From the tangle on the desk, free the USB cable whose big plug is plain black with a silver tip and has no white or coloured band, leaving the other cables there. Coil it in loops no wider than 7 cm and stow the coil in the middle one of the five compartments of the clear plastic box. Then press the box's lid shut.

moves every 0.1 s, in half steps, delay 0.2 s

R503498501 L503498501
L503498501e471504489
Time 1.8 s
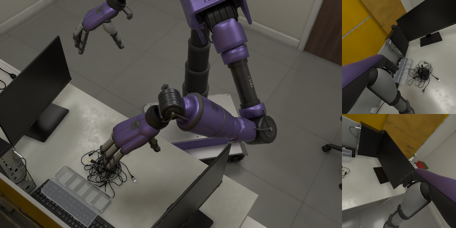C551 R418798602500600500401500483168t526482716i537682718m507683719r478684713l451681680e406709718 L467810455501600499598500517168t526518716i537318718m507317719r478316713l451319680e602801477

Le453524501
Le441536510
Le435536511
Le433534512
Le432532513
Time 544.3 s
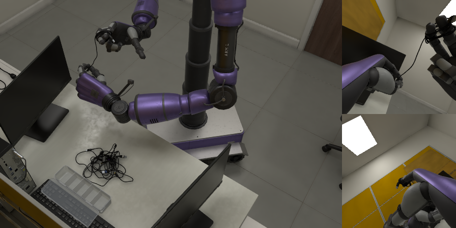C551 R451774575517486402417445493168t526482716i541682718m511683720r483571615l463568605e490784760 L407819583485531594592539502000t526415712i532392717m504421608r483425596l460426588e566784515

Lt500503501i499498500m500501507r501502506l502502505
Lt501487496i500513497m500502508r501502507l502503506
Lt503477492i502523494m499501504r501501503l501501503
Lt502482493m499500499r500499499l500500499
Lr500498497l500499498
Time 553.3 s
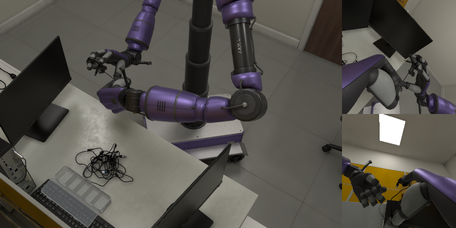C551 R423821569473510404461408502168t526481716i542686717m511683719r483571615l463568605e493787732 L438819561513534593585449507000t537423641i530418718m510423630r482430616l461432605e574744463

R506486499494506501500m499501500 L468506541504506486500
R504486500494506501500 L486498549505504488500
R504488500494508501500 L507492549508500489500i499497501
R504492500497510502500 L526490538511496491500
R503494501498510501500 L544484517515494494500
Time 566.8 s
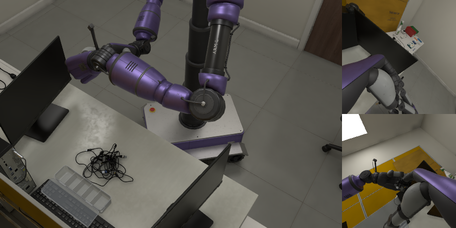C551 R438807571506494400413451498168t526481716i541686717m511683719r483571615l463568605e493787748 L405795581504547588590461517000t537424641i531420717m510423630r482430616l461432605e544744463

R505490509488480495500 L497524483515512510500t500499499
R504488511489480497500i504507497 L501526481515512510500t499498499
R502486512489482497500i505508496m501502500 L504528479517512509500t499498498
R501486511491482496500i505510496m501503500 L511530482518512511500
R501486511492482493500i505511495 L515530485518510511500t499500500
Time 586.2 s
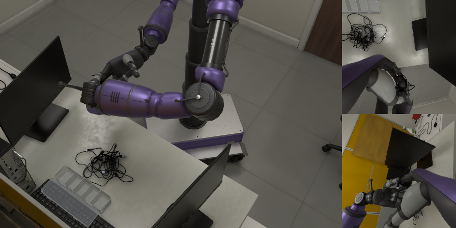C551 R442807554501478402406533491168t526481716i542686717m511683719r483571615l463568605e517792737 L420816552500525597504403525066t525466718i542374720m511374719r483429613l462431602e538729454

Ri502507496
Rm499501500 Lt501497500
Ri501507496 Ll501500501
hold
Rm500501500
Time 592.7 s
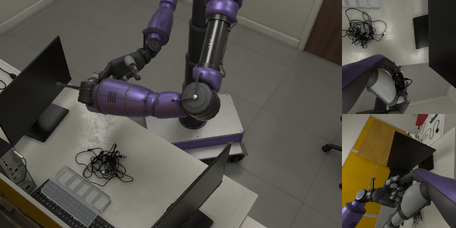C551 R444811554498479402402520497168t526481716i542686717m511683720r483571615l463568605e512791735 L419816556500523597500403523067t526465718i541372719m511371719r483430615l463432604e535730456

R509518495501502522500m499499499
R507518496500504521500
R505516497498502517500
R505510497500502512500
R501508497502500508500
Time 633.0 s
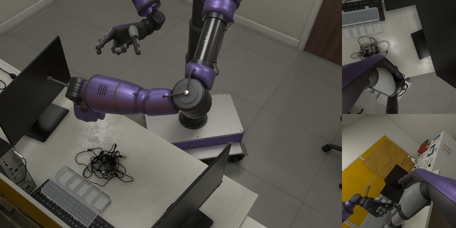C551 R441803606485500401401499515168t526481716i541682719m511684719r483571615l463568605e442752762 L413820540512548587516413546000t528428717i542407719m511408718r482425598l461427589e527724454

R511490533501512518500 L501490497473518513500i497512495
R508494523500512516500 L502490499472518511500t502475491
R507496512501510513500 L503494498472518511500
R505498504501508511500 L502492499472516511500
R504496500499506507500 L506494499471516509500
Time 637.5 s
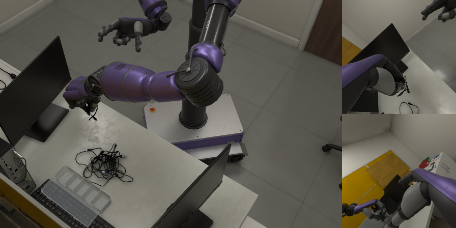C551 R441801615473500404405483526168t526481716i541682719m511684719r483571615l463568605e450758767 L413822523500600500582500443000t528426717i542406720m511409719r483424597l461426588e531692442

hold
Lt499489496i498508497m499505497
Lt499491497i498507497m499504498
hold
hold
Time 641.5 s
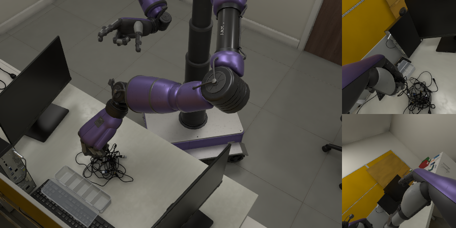C551 R441801615473500404405483526168t526481716i541682719m511684719r483571615l463568605e450758767 L427834474500600500582500557000t528426717i542406720m511409719r482424598l461426589e551698440

L499500494498512501500
L492502486498524501500
L491504480500530500500t499489496i498509497m499506497
L490502478503534501500t500486495i498510496m499507496
L489502476501534502500t500484494i497511496m499509496
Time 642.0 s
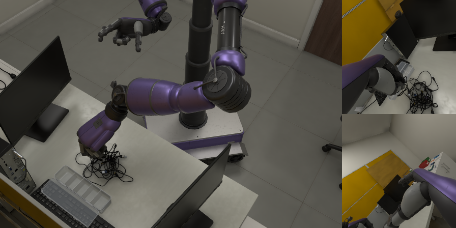C551 R441801615473500404405483526168t526481716i541682719m511684719r483571615l463568605e450758767 L425835471501600499591499541000t528425717i542406720m511408719r482424598l461426589e552697439

L487500477502534503500t500481493i497512495m500510495
L488500479502534503500t500478492i496514495m499511495
L489500476500534504500t501476491i496515495m499512494
L487500477500534504500
L490500478501532502500i496515494
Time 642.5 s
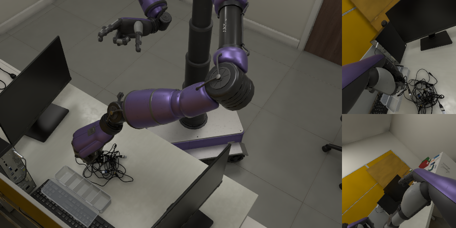C551 R441801615473500404405483526168t526481716i541682719m511684719r483571615l463568605e450758767 L421836466501600500599499512000t528425717i542406720m510409719r482424598l461426589e553692438

L490498483501526502500
L491496484499520503500t501475490
L496498489499518503500e447496504
L496498489499516503500
L493500488498514501500
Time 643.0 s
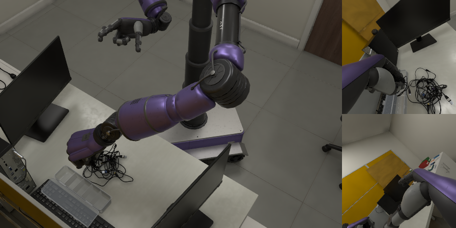C551 R441801615473500404405483526168t526481716i541682719m511684719r483571615l463568605e450758767 L419837462501600500599499486000t528425717i542406720m510409719r482424598l461426589e548688438

L494500490500514500500
L494500490500516500500
L496500489500516500500
L495504491500518500500
L493506488500524500500
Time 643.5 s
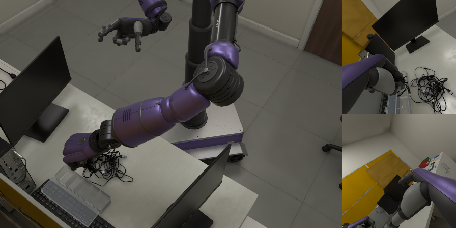C551 R441801615473500404405483526168t526481716i541682719m511684719r483571615l463568605e450758767 L416838458501600500595500470000t528425717i542406720m510409719r482424598l461426589e544689439

L489508485500528500500e465564520
L488510482501530502500e455566523
L491516480498532501500
L487516477499534503500
L487516480498534501500
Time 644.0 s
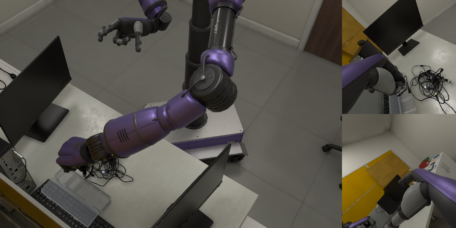C551 R441801615473500404405483526168t526481716i541682719m511684719r483571615l463568605e450758767 L413841454500600500584500446000t528425717i542406720m510409719r482424598l461426589e540700442

L487518480497534499500
L487516480497534499500
L488516479497534499500
L489516481497532499500
L491512484496526497500
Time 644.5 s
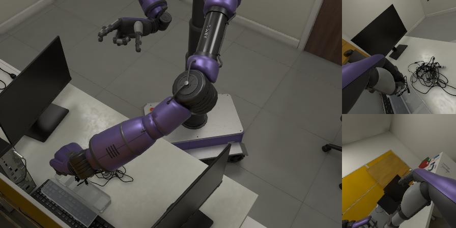C551 R441801615473500404405483526168t526481716i541682719m511684719r483571615l463568605e450758767 L409845448499600502562502421000t528425717i542406720m510409719r482424598l461426589e526711449

L494506490495518496500
hold
L504500500
hold
Lt500482494i497512496m500508496r499500499
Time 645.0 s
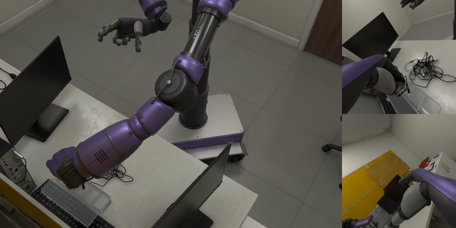C551 R441801615473500404405483526168t526481716i541682719m511684719r483571615l463568605e450758767 L407848446500600502550501413000t528425717i542406720m510409719r482424598l461426589e515716455

L503496501498500501500t500486496i498510497m500507497
Lt500484494i498511496m500508496
Lt499490496i498509497m500505497
Lm500506497
hold
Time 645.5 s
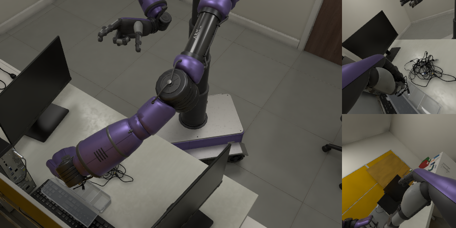C551 R441801615474500404405483526168t526481716i541682719m511684719r483571615l463568605e450758767 L407847446500600500550500413000t529426717i542406720m511410719r482425597l461427588e515715454

hold
hold
hold
hold
Le459530532
Le462538535
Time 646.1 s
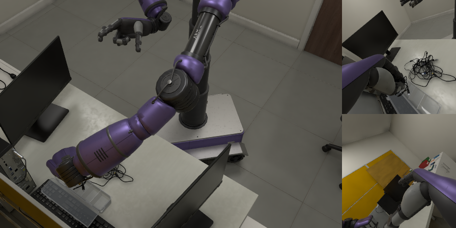C551 R441801615473500404405483526168t526481716i541682719m511684719r483571615l463568605e450758767 L407847446500600500550500413000t529426717i542407720m511410719r482425597l461427588e516715454

Lt499488496e462540535
Lt499487496e462540535
Lt499489496e460540536
Le459540537
Lt499486496i497509497m499506497e459536537
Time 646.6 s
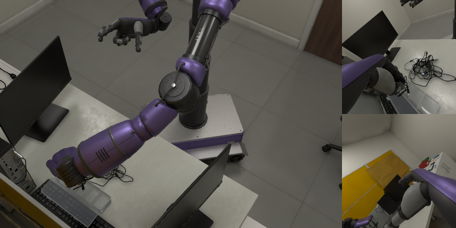C551 R441801615473500404405483526168t526481716i541682719m511684719r483571615l463568605e450758767 L407847445500600501550500413000t529426717i542407720m511410719r482425597l461427588e518721456

Lt499488496e459534537
Lt499489496i498508497m499505497e457532538
Lt499487495i498510496m500506496e455532539
Lt500484494i497511496m500508496e455532539
Lt500481493i497512495m499509495e453530538
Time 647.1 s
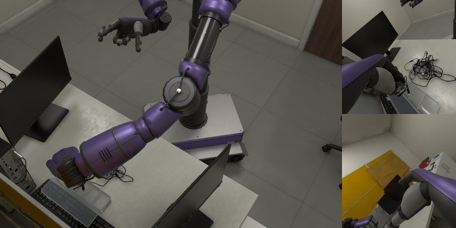C551 R441801615474500404405483526168t526481716i541682719m511684719r483571615l463568605e450758767 L407847446500600501550501413000t529426717i542407720m511410719r482425597l461427588e520728459

Lt500478492i496513495m499510495e451528539
Lt500476491i496515495m499511494e451526539
Lt501474490i496515494m499512494e450524537
Le448522538
Le446520539
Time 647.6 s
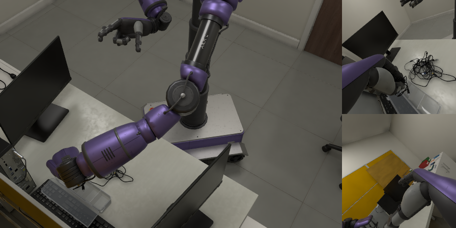C551 R441801615473500404405483526168t526481716i541682719m511684719r483571615l463568605e450758767 L407847445500600501550501413000t528426717i542407720m511410719r482425597l461427588e520735464

Le445520540
Le444518538
L502500503499502498500e439508539
L502504503499510498500e419490536
L500508504498518501500
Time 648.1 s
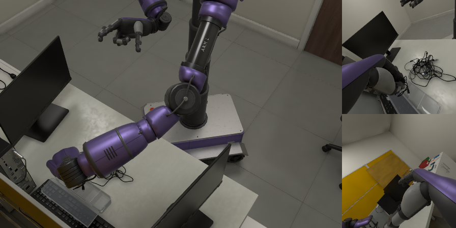C551 R441801615473500404405483526168t526481716i541682719m511684719r483571615l463568605e450758767 L407847445500600501550501413000t529425717i542407720m510410719r482425597l461427588e519742469

L502510503497522499500
L503510505499520498500
L503510505499512498500
L506512506
L508512507497502499500
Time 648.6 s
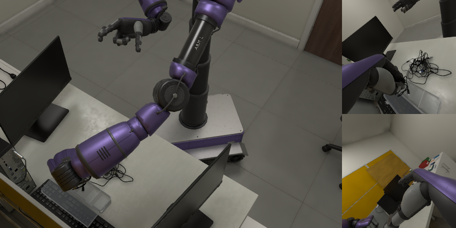C551 R441801615473500404405483526168t526481716i541682719m511684719r483571615l463568605e450758767 L407851446499600502535502406000t529425717i542406720m510410719r482425597l461427588e505738473

L508512507t500478492i496514495m500510495
L508510509499500498500t499485494i497511496m500507496r500499499
L512508514t499488496i498509497m500506497
L511498515
Lt499489496i498508497m500505497
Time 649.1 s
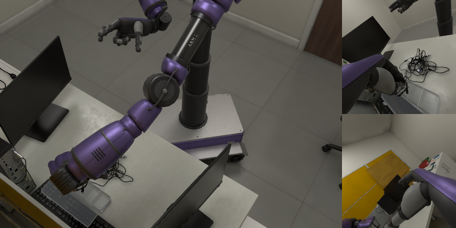C551 R441801615473500404405483526168t526481716i541682719m511684719r483571615l463568605e450758767 L407856446501600503533502406000t529425717i542407720m511410719r482424597l461426588e497735477

hold
L512492509
hold
Lt499489497
Lr500501500
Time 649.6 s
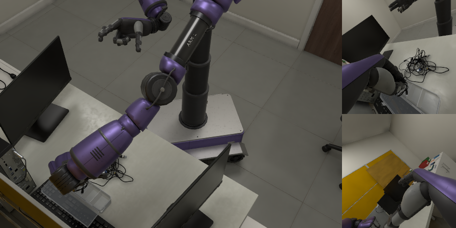C551 R441801615473500404405483526168t526481716i541682719m511684719r483571615l463568605e450758767 L407856446501600502533501406000t529425717i543407720m511410719r482424597l461426588e499736476

hold
hold
Lm499506497r500499500
hold
L510494510
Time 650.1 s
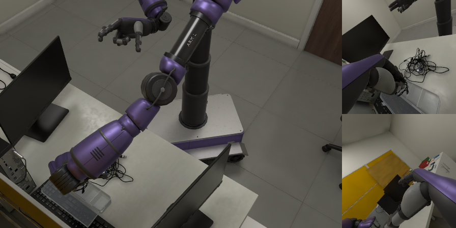C551 R441801615473500404405483526168t526481716i541682719m511684719r483571615l463568605e450758767 L407856446501600502533501406000t529425717i543406720m511409719r482425598l461426588e499736476

L509502509498492501500
L511502515498488501500t499489496i497510497
L518502520497488502500t499486495i497511496m499508496
L516502516499486503500t499483494i497512496m499509496
L513508511502484503500t500480492i496513495m499510495
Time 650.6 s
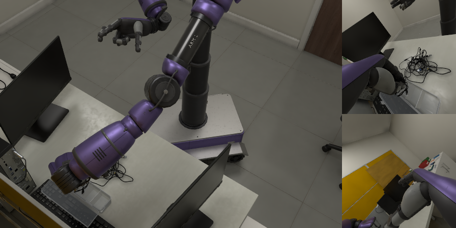C551 R441801614474500404405483526168t526481716i541682719m511684719r483571615l463568605e450758767 L408858448502600499540499409000t529425717i542406720m510409719r483424598l461426588e507741475

L506512503502484503500t500477491i496514494m500511494
L505514502502486503500t501475490i496516494m499512494
L505512502502488503500m499512494
L506508503499490503500t500478492i496514495m499511495
Lt500482493i497512495m500509495
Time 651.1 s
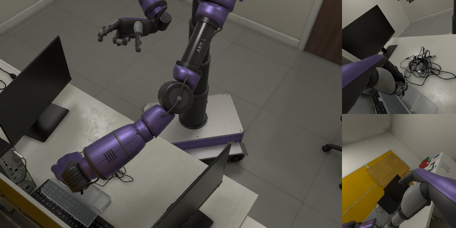C551 R441801614474500404405483526168t526481716i541682719m511684719r483571615l463568605e450758767 L408862448501600501551501414000t529425717i542407720m510410719r483424598l461426588e515746474

Lt500479492i496513495m500510495
Lt500480493i497513495
Lt499487496i497510497m499507497r499499498
Lt499490496i498509497m499505497r499500499
hold
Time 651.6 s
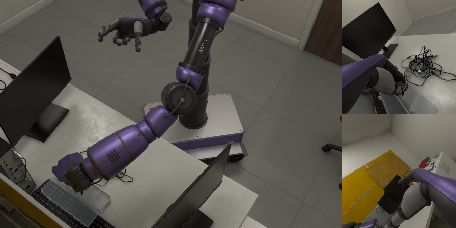C551 R441801615473500404405483526168t526481716i541682719m511684719r483571615l463568605e450758767 L409862448500600500553500415000t529425717i542406720m511409719r482424597l461426588e517747474

Lt499489496
L504496503500500500500
hold
L503498501500498500500
L503500496500492500500
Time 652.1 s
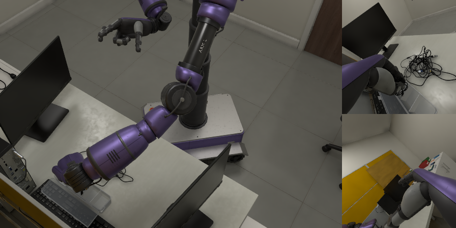C551 R441801615473500404405483526168t526481716i541682719m511684719r483571615l463568605e450758767 L408862448500600501553500415000t529426717i542407720m510410719r482424597l461426588e516747474

L501500493500490500500
L501500493498490501500
L501498497t499486496i497509497m500507497
Lt499487496m500506497
Lt499489496i498508497m500505497
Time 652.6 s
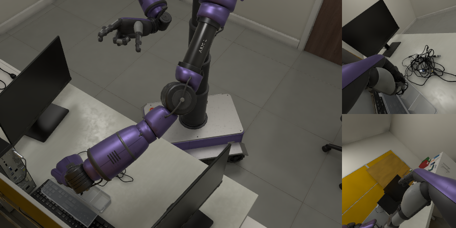C551 R441801615473500404405483526168t526481716i541682719m511684719r483571615l463568605e450758767 L408863446501600501558500419000t529426717i542407720m510410719r482424597l461426588e517747474

hold
L505498502501498502500
hold
Lr500500501
Lt498494498i498505498m500502498r500501503l501501502
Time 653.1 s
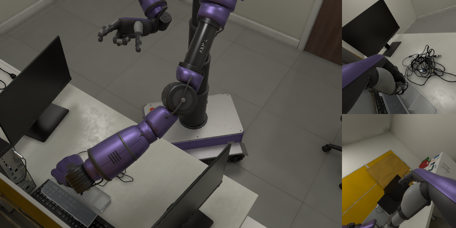C551 R441801615473500404405483526168t526481716i541682719m511684719r483571615l463568605e450758767 L408863446500600501559501419000t529425717i543407720m511410719r482424597l461426588e517747474

Lt498505500i499496499m500493500r501506506l502504505
Lt498515500i500485501m500486500r500504514l502505512
Lt498516501i501485502m500485501r500502509l501503509
Lt498515501i499492500m500489501r500501505l501501506
Lt499506500i499498498m500496500r500500504l501500503
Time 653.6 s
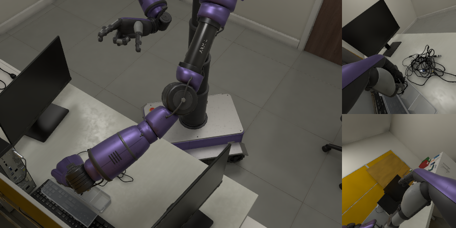C551 R441801615473500404405483526168t526481716i541682719m511684719r483571615l463568605e450758767 L408863446500600501559501419018t527439717i543393721m511395719r482429610l462432599e517747474

Lt500502500l501500503
Li500500499m500501500r500500504l501500503
Li500501500r500500503l500500502
hold
Li500501501
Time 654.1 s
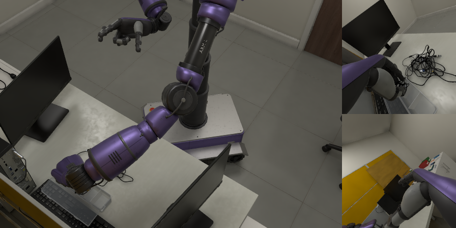C551 R441801615473500404405483526168t526481716i541682719m511684719r483571615l463568605e450758767 L408863446500600501559501419023t526443717i541394719m511394719r483430615l463432604e517747474

hold
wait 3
L504490503
L504486503
L505482502
L505484502
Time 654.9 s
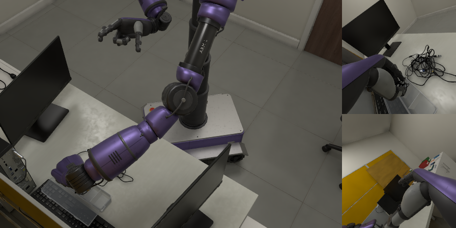C551 R441801615473500404405483526168t526481716i541682719m511684719r483571615l463568605e450758767 L407862447500600501559501419022t526443717i541394720m511394719r483429615l462432604e519747474

L503482501500500500500
L504486500
L504490500
hold
hold
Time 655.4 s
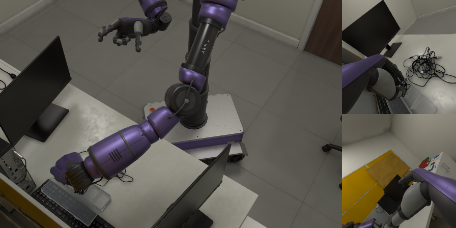C551 R441801615473500404405483526168t526481716i541682719m511684719r483571615l463568605e450758767 L408859447500600500558500419022t526443717i541394720m511394719r483429615l462432604e520747473

hold
hold
hold
hold
L503490501500498500500
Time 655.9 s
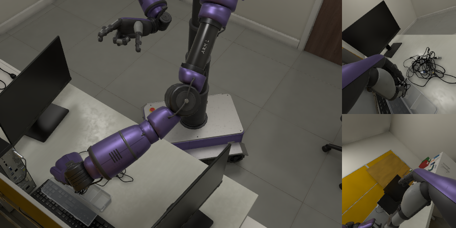C551 R441801615473500404405483526168t526481716i541682719m511684719r483571615l463568605e450758767 L408859447500600501558500419022t526443717i541394720m511394719r483429615l462432604e520747473

L503482501
L504478500498496501500
L506482499
L504482500501496502500
L502482499
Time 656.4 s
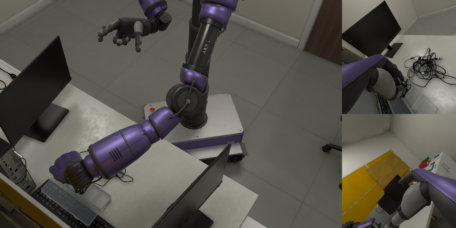C551 R441801615474500404405483526168t526481716i541682719m511684719r483571615l463568605e450758767 L408856446501600500560499420022t526443717i541394720m511394719r483429615l462432604e524747471

L504490500
hold
hold
L503498501500498500500
hold
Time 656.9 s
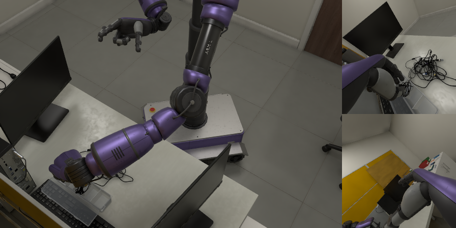C551 R441801615473500404405483526168t526481716i541682719m511684719r483571615l463568605e450758767 L408853446500600500561500421022t526443717i541394720m511394719r483429615l462432604e525747471

hold
L506498499t500496500i500505500m500504500
L508498498500498500500i500506500m500505500
L510500497t500496500i500506500m500505500
L508500498500498500500t500496500i500507499m500505499
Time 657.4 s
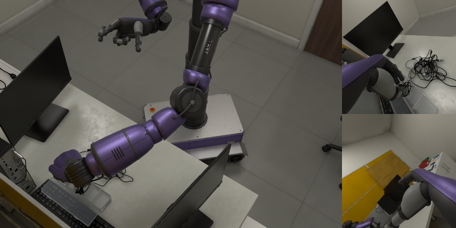C551 R441801615473500404405483526168t526481716i541682719m511684719r483571615l463568605e450758767 L408853446500600500562500421016t527440718i541398720m511397720r483429615l462432604e526747471

L508498498500496500500t500496500i500506500m500505500
L507498496t499496500i500506500m500501500
L509500495t499496500i500505500m500499500
L508500498501498502500t500496500i500507500
Lt500495500
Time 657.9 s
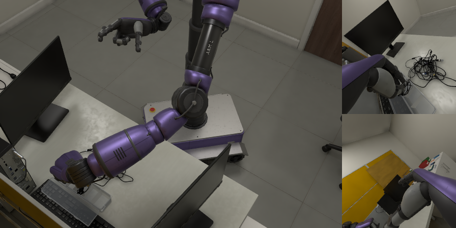C551 R441801615474500404405483526168t526481716i541682719m511684719r483571615l463568605e450758767 L409854445500600500563500423004t526434718i542407720m511401719r483429615l462432604e527747470

Lt500495500i500505499
Lt500495500
Lt500495500
Lt500494500
Lt500498499
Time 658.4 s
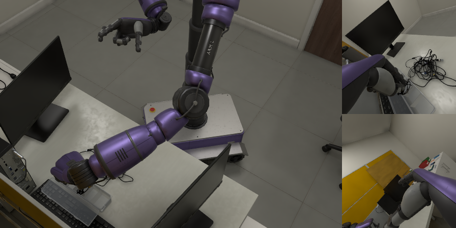C551 R441801615473500404405483526168t526481716i541682719m511684719r483571615l463568605e450758767 L409854445500600501564501423000t526429718i542412720m511399719r483429615l462432604e528747470

Lt501488496i498506498m500506498r500500498l501499498
Lt502478492i496511496m499512496r500500495l501499495
Lt503471489i495514494m499514494r500500495l502499495
Lr500500495l501499496
Lr500499495l501499496
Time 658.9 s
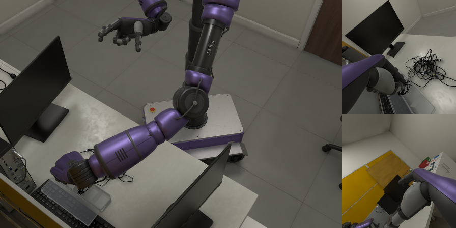C551 R441801615473500404405483526168t526481716i541682719m511684719r483571615l463568605e450758767 L409854445500600501564501423000t526426718i542412720m511402719r483429612l463431600e528747470

L505500502500498500500r500499495l501499496
L504506503500496500500r500499495l500499496
L502512503500494500500r500499495l500499496
L501514506498494501500r499499495l500499496
L502514503498494501500r499499495l500499496
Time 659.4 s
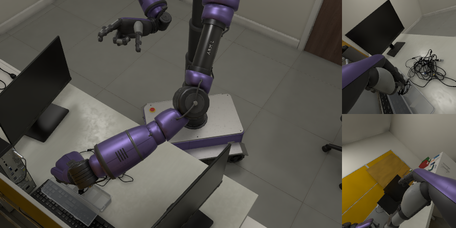C551 R441801615473500404405483526168t526481716i541682719m511684719r483571615l463568605e450758767 L409855445500600501565501424000t525425717i541412720m511403719r483429605l463429594e528748471

L502514503498492501500r499498497l500499497
L499512503500492500500r500498498l500499498
L500512504500494500500r500497498
L499512503499494503500
L500514504499494503500r499498499
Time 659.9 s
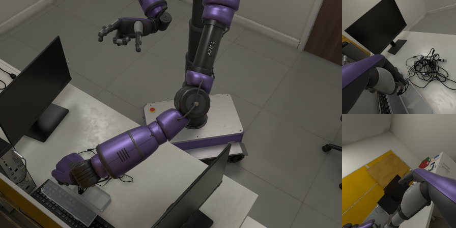C551 R441801615473500404405483526168t526481716i541682719m511684719r483571615l463568605e450758767 L409859446501600501570500429000t526425717i541412720m510403718r483426599l462427589e529750472

L502512503500494500500
hold
hold
L504500503
hold
